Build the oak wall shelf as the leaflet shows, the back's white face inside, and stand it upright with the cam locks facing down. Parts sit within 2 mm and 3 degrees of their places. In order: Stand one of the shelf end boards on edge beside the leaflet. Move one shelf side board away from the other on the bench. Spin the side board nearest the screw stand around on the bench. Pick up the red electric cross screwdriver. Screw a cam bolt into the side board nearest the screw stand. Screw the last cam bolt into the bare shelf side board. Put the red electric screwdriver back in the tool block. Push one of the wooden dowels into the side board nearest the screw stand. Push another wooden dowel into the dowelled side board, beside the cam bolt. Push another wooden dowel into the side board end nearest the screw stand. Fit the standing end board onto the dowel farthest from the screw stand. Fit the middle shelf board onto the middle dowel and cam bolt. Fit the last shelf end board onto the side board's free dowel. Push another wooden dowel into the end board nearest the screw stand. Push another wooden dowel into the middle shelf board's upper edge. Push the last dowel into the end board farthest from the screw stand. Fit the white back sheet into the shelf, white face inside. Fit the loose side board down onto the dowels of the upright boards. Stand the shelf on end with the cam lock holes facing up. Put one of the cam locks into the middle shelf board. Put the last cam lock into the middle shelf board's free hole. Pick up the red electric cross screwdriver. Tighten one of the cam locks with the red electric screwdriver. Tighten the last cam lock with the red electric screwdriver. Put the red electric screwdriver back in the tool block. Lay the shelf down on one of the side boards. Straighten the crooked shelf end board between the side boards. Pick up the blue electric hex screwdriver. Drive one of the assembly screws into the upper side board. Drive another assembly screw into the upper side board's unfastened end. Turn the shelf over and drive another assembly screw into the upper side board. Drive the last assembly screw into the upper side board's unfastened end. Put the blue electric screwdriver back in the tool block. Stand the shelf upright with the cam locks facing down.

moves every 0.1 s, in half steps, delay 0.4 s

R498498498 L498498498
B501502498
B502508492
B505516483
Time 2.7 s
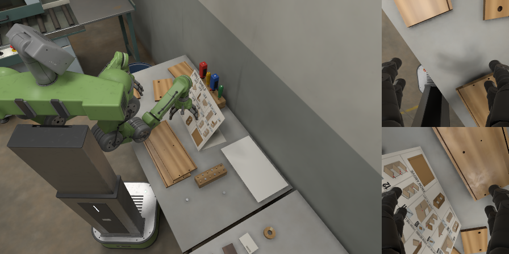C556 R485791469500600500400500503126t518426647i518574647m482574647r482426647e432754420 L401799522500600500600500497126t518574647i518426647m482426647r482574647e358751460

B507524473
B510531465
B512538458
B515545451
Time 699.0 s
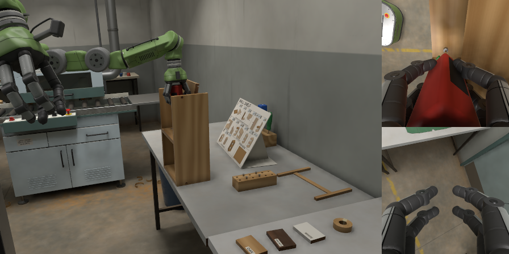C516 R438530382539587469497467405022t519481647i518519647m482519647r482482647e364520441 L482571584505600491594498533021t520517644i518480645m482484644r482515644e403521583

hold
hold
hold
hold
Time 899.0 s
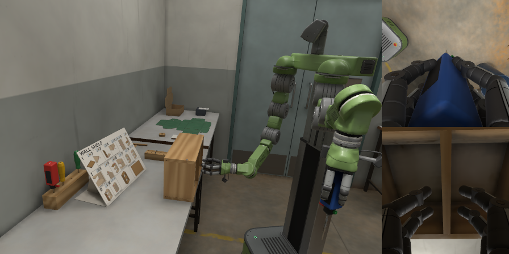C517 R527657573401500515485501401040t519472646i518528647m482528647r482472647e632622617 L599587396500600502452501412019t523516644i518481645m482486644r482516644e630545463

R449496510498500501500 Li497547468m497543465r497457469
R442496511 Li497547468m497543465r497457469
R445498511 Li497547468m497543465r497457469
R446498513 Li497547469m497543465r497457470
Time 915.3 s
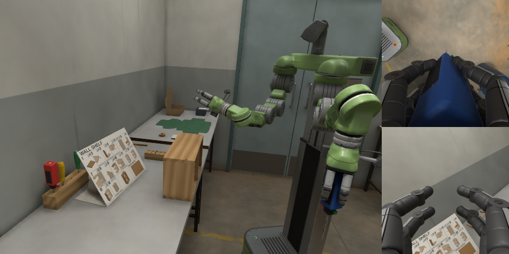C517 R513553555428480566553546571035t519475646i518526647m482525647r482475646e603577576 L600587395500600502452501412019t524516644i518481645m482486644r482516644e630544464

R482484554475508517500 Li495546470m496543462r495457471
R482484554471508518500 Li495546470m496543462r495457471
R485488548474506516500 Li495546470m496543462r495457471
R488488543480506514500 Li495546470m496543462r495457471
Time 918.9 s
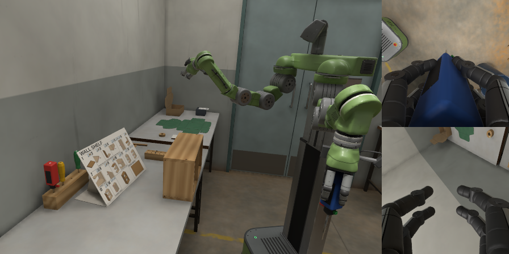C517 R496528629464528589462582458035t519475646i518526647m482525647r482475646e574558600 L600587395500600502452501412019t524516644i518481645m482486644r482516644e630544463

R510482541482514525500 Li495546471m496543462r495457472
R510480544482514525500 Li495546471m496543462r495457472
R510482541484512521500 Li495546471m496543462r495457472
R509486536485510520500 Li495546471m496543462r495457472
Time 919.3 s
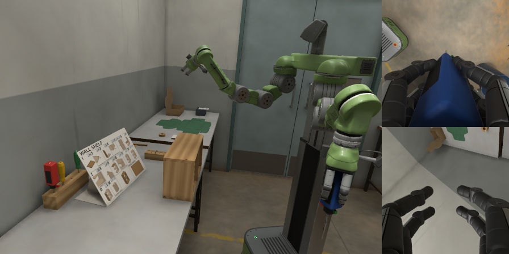C517 R497525637466533588447570453035t519475646i518526647m482525647r482475646e572555603 L600587396500600502452501412019t524516644i518481645m482486644r482516644e630544463

R508488532486510521500 Li495546471m496543462r495457472
R509484536485512523500 Li495546471m496543462r495457472
R511482542482514525500 Li495546471m496543462r495457472
R512482547481516528500 Li495546471m496543462r495457472
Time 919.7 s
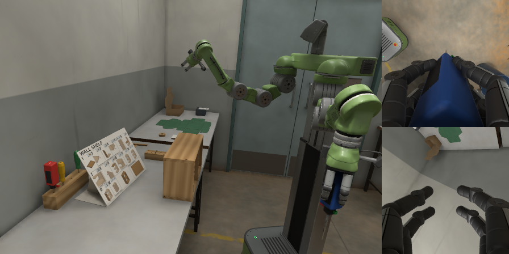C517 R498521644468539586431553451035t519475646i518526647m482525647r482475646e570551608 L600587396500600502452501412019t524516644i518481645m482486644r482516644e630544463

R514482545481516528500 Li495546471m496543462r495457472
R513484541485514525500 Li495546471m496543462r495457472
R511488532488512520500 Li495546471m496543462r495457472
R510490528488510517500 Li495546471m496543462r495457472
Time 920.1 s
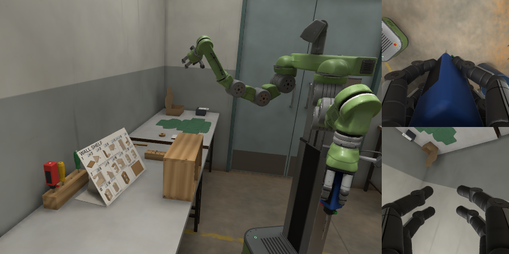C517 R500518652469544584419535452035t519475646i518526647m482525647r482475646e568549612 L600587396500600502452501412019t524516644i518481645m482486644r482516644e630544463

R510490531488512520500 Li495546471m496543462r495457472
R511490532486512521500 Li495546471m496543462r495457472
R512490534488512520500 Li495546471m496543462r495457472
R513490536487512519500 Li495546471m496543462r495457472
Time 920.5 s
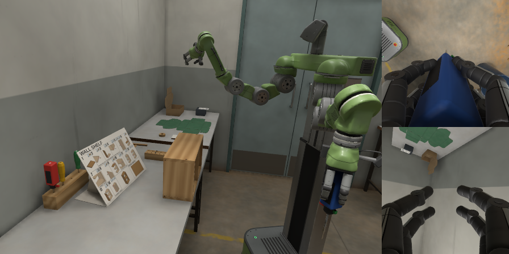C517 R501515659469548582410514459035t519475646i518526647m482525647r482475646e567546617 L600587396500600502452501412019t524516644i518481645m482486644r482516644e630544463

R512492537487510519500 Li495546471m496543462r495457472
R513490538488512520500 Li495546471m496543462r495457472
R514492540488514523500 Li495546471m496543462r495457472
R515492537486512521500 Li495546471m496543462r495457472
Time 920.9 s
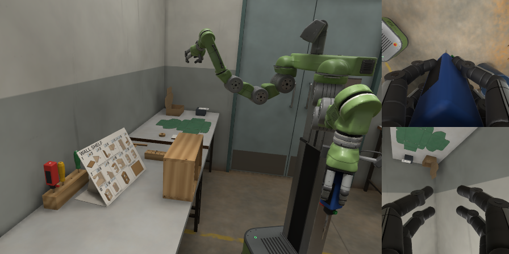C517 R503513665469551581406497466035t519475646i518526647m482525647r482475646e567544621 L600587396500600502452501412019t524516644i518481645m482486644r482516644e630544463

R514494533488510517500 Li495546471m496543462r495457472
R513494536490512519500 Li495546471m496543462r495457472
R514496540486516524500 Li495546471m496543462r495457472
R517496546484518528500 Li495546471m496543462r495457472
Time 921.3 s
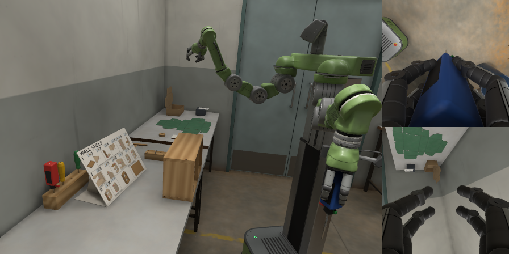C517 R505511673469553579405479476035t519475646i518526647m482525647r482475646e567542627 L600587396500600502452501412019t524516644i518481645m482486644r482516644e630544463

R520496550483518529500 Li495546471m496543462r495457472
R519496549484516528500 Li495546471m496543462r495457472
R518498545486514524500 Li495546471m496543462r495457472
R516500539488512520500 Li495546471m496543462r495457472
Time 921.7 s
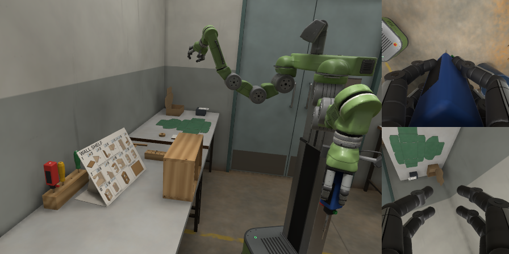C517 R508510680468556577408463488035t519475646i518526647m482525647r482475646e567541632 L600587396500600502452501412019t524516644i518481645m482486644r482516644e630544463

R514502533490510516500 Li495546471m496543462r495457472
R513504536490512519500 Li495546471m496543462r495457472
R518506545488514523500 Li495546471m496543462r495457472
R520508553485516525500 Li495546471m496543462r495457472
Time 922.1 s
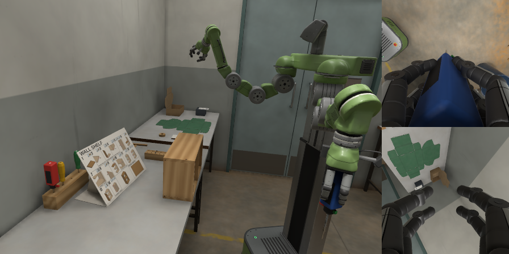C517 R511510689466558574417445504035t519475646i518526647m482525647r482475646e569541639 L600587396500600502452501412019t524516644i518481645m482486644r482516644e630544463

R521510558483518529500 Li495546471m496543462r495457472
R523512556483518527500 Li495546471m496543462r495457472
R522512552486514521500 Li495546471m496543461r495457471
R519514546490512519500 Li495546471m496543461r495457471
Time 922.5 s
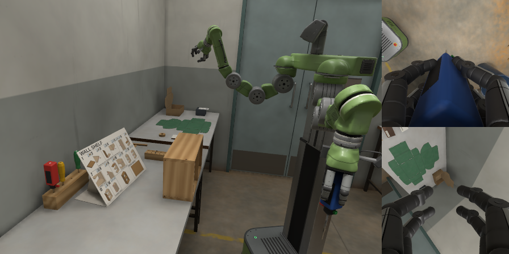C517 R513511696464559572427434517035t519475646i518526647m482525647r482475646e571542645 L600587396500600502452501412019t524516644i518481645m482486644r482516644e630544463

R517514543491510518500 Li495546471m496543461r495457471
R518518547490512519500 Li495546471m496543462r495457472
R522524559486516524500 Li495546471m496543461r495457471
R524532568483518527500 Li495546471m496543461r495457471
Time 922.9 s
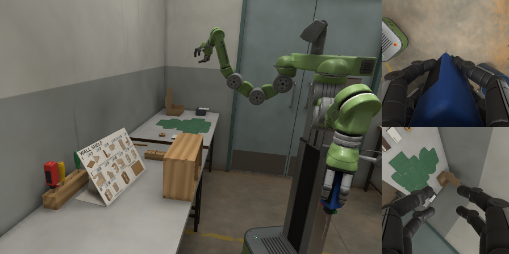C517 R517513708461560570443425533035t519475646i518526647m482525647r482475646e575544654 L600587396500600502452501412019t524516644i518481645m482486644r482516644e630544463

R525536572481518528500 Li495546471m496543461r495457471
R522532562485514525500 Li495546471m496543461r495457471
R518526547488512520500 Li495546471m496543461r495457471
R516526541490512519500 Li495546471m496543461r495457471
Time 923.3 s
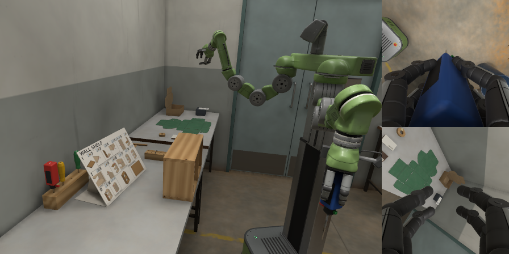C517 R521517717459560569459420545035t519475646i518526647m482525647r482475646e579548661 L600587396500600502452501412019t524516644i518481645m482486644r482516644e630544463

R515532544490512519500 Li495546471m496543461r495457471
R516536549490512519500 Li495546471m496543461r495457471
R517536553490510519500 Li495546471m496543461r495457471
R519538555488510517500 Li495546471m496543461r495457471
